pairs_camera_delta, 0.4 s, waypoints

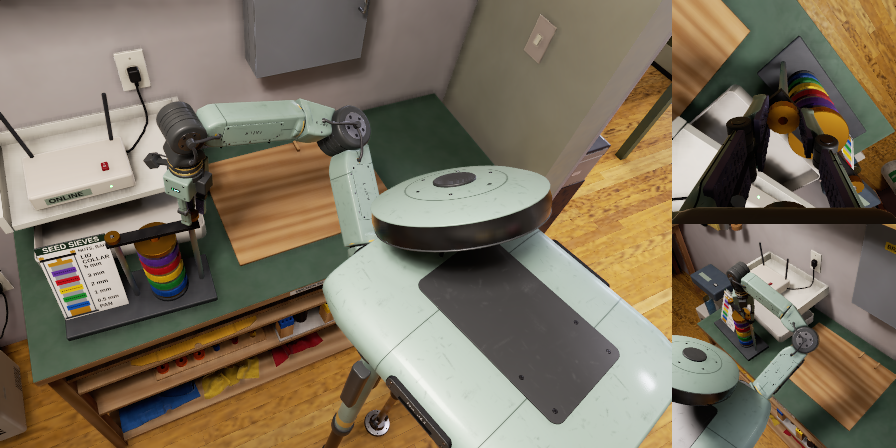R -310 -27 1063, -17 57 80, -32 74 -59, 27. Base. Camera 1975, 11 -59 -80

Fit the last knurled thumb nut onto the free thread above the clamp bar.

position x=-9 y=+7 z=+14 rotation rx=+0.1 ry=-0.1 rz=+0.1 grip=-8 | base forward=+0 left=+0 turn_left=+0.0
